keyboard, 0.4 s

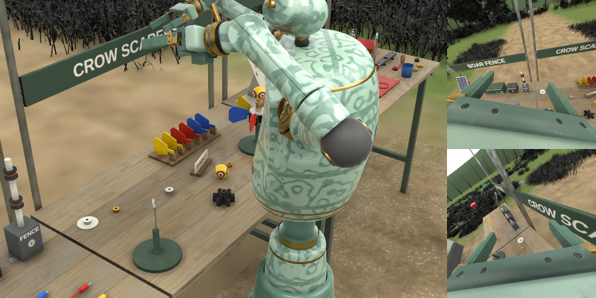R -211 692 1980, -79 32 -52, -47 22 86, 110. L -123 485 1251, -83 32 46, 56 42 71, 110. Base. Camera 1221, 0 51 86, 100 0 0

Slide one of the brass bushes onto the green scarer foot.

R> a6 f23 s16 i1
